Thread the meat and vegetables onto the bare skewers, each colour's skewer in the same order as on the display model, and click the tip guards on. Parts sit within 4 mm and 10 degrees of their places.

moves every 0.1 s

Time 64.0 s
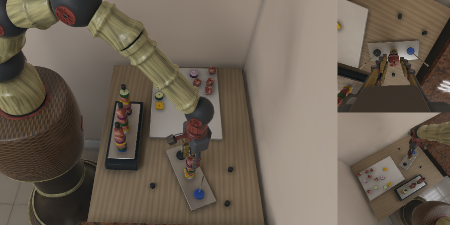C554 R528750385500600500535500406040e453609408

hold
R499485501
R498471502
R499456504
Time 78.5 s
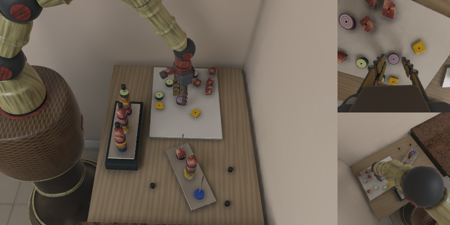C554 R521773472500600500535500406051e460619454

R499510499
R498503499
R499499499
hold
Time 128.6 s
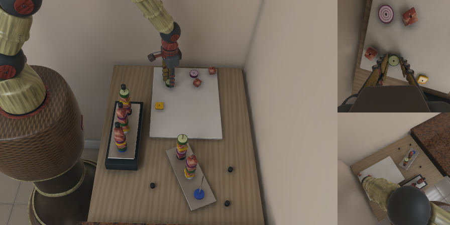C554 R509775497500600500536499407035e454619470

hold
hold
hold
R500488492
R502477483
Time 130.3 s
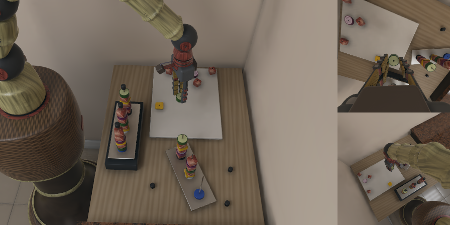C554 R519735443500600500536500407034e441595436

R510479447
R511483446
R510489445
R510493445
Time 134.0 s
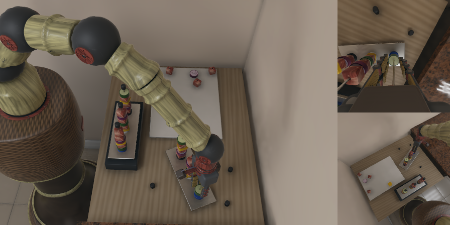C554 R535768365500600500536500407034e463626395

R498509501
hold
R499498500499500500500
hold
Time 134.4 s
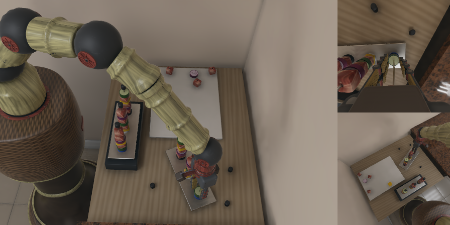C554 R535771365500600500536500407036e464628395

R499498501
hold
hold
hold
hold
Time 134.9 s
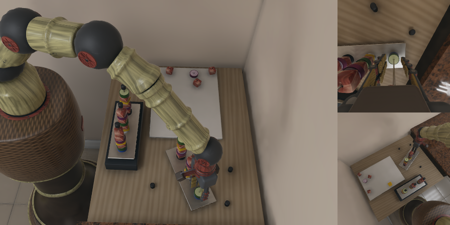C554 R535771365500600500536500407047e464628395

R499484501
R499470501
R500453501
R497446501
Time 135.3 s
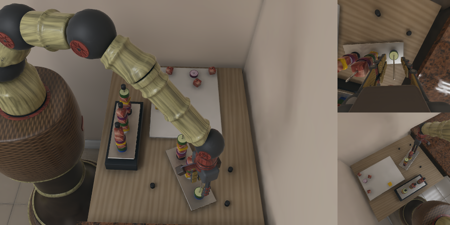C554 R535758365500600500536499407047e460621397

R499441501
R499442502500501500495
R500444508501502501500
R500450518501504501500
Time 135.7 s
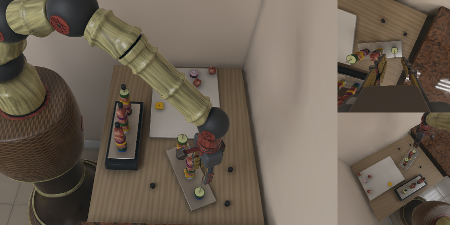C554 R535734367500600500534500406046e453609400

R501469534500508500500
R500490549500512500500
R500506557500515501500
R502510557500515501500
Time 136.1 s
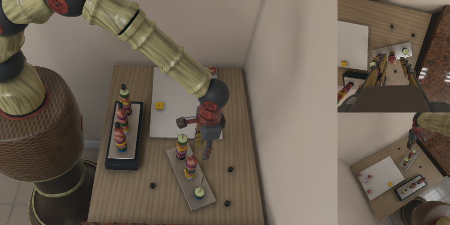C554 R536731387500600499516499401042e450603410

R501513556501515500500
R500513555501515500500
R499514555501515500500
R501514555501515499500
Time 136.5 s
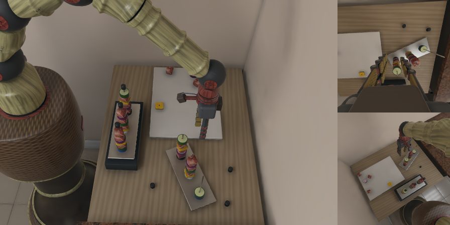C554 R536738410500600499494499400042e453604420

R501515555501515499500
R501515555501515500500
R501515555501515500500
R501515555501516500500
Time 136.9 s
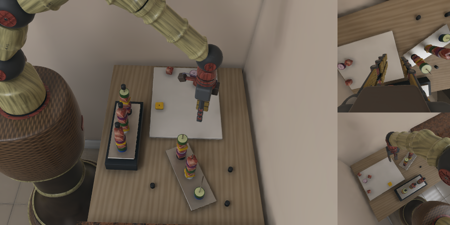C554 R537745433500600499472499404042e456607431

R500515554501516500500
R501515554501515500500
R502515553501515499500
R501515553501515499500
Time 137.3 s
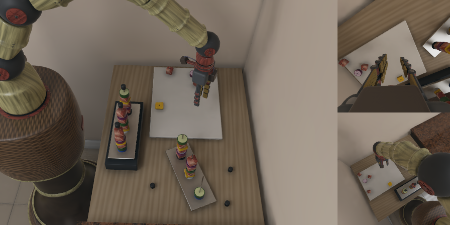C554 R538752456500600499451499413042e459612443

R500515553501515500500
R501515554501515500500
R501515553501515500500
R501514552501514499500
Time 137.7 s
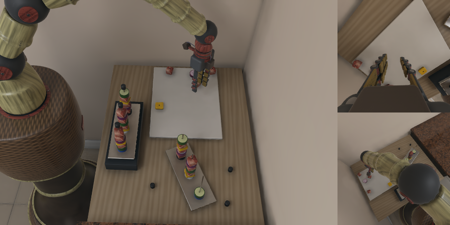C554 R539759479499600499434499425042e462619455

R501514549501510499500
R500514543
R500512531501501500500
R500508519
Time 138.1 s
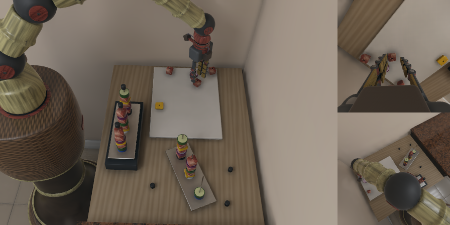C554 R540765496499600499429499430042e464626466

R500503508
hold
hold
hold
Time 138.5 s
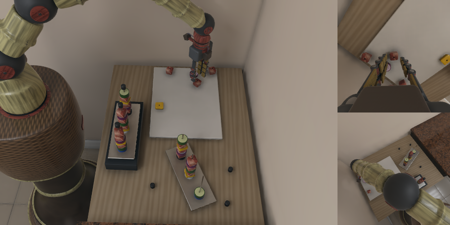C554 R540766497500600500429500430042e465628467

hold
hold
R500498498
R500498497
hold
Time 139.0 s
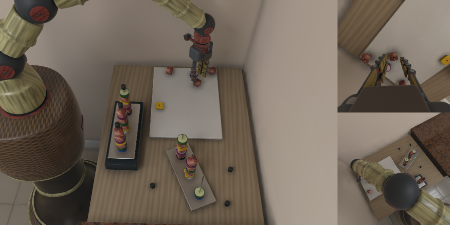C554 R540766497500600500429500430042e465628467

hold
hold
R498509499
R498518499
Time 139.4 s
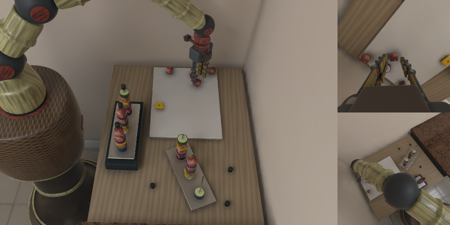C554 R540769496500600500429500430042e465628467

R498522498
R501516499500500499485
R499509499
R498503499
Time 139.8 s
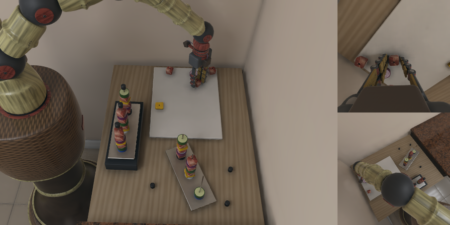C554 R540775497500600499429500430042e467634468

hold
hold
hold
hold
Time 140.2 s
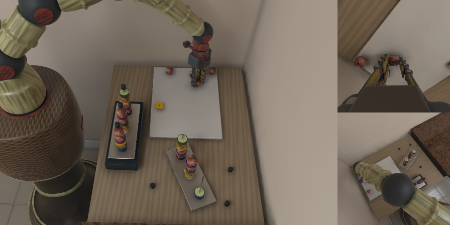C554 R540776496500600499429500430030e467634468

hold
hold
R499489491
R498479482
R498471470501500500500
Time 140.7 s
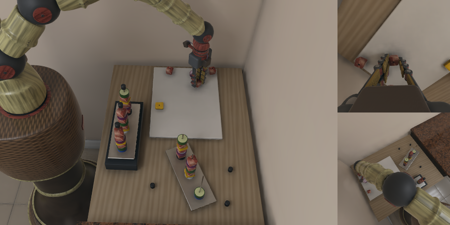C554 R540772493500600499429500430029e466630465

R497469460
R498469453500495500500
R498471452499490500500
R498473451499487501500
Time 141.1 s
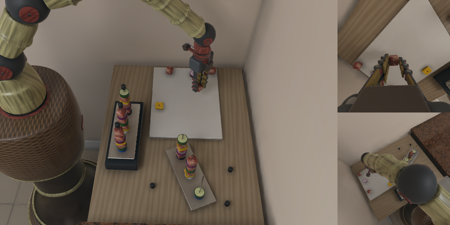C554 R539760476501600500434501425029e463619455

R498474451499485501500
R498474451500484500500
R497474451500484500500
R497473450499484500500
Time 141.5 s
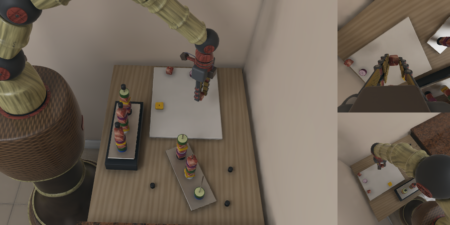C554 R538750455500600501452501412029e458611443

R497474451499484500500
R497474451499484500500
R498474451499484500500
R498474450499484500500
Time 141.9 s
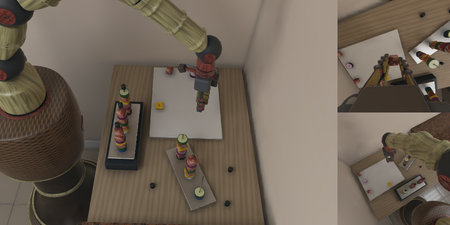C554 R537739435501600501474501403029e454604433

R497476450499484501500
R497479449499484500500
R497482448499484500500
R497487447499485500500
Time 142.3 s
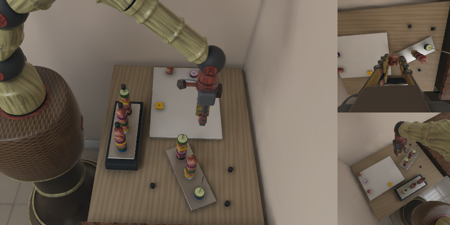C554 R537731414500600500497500400029e450601423

R497490447499485500500
R497495447499484500500
R497499446499484500500
R497502446499484500500
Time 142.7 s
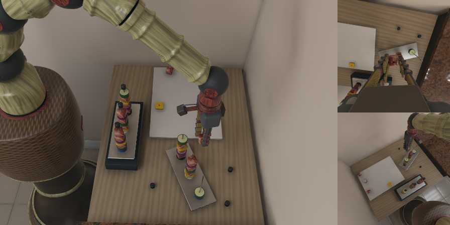C554 R536729391500600501520500402029e450602413

R497503447499485500500
R497504452499489500500
R497504458
R497503470499498500500
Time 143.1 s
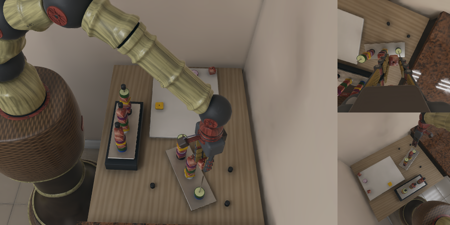C554 R535732370500600501535501406029e451606403

R498503481
R498501492
R499499498
R499498501
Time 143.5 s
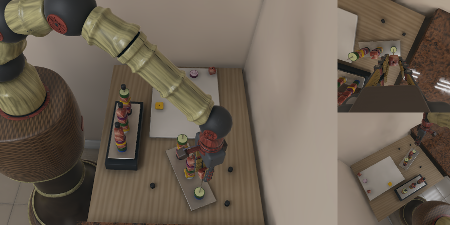C554 R535733365500600500536500407029e452608400

hold
hold
hold
R498498502
R498498503
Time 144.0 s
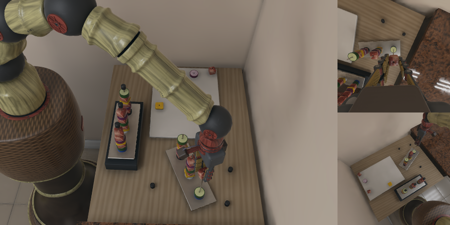C554 R535733365500600500536500407029e452608400

hold
hold
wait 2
R499500501
R499504501
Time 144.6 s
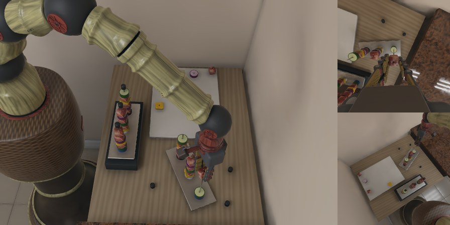C554 R535734365500600500536500407029e452608400

R499508501
R499511501
R499515501
R498524501
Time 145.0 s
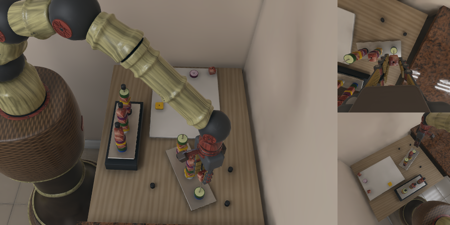C554 R535739365500600500536500407029e454610399

R498534501
R498540501
R498541501
R498540500
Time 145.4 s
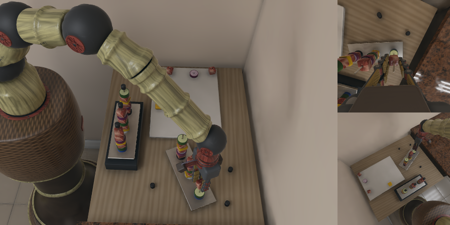C554 R535757365500600500536500407029e459619397

R498537501
R498528501
R498518501500500499511
R498508500
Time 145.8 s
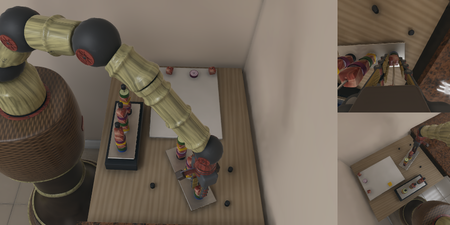C554 R535769365500600501535500407029e463626395

hold
Re508503499
hold
hold
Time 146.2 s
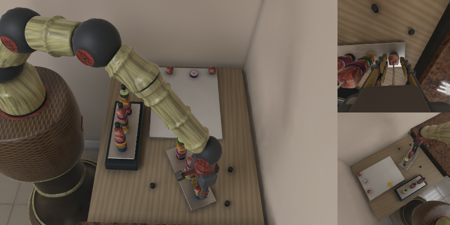C554 R534769365500600500536500407041e463627395

hold
hold
R499484501
R499469501
R499452501
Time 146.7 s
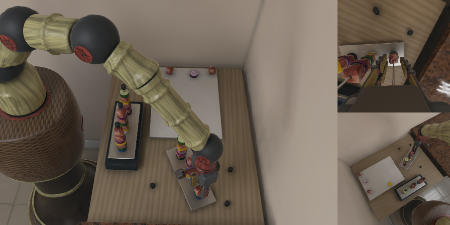C554 R535763365501600500536500407040e461623396

R497445502
R499440501
R498442503500500501507
R495447512500501501500
